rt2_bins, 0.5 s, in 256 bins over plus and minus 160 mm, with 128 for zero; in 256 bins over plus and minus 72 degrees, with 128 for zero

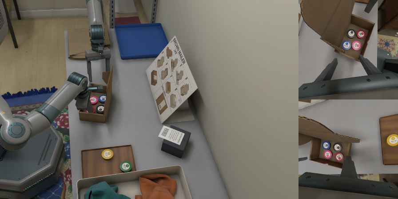R 559 -117 891, 12 22 -97, 3 -98 -22, 0. L 553 124 882, 8 -32 -94, -85 -51 10, 88. Base. Camera 837 -1083 2092, 0 67 -74, 99 9 9

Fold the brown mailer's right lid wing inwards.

0 188 107 127 138 138 129 255 133 124 117 136 123 86 79 128 128 128
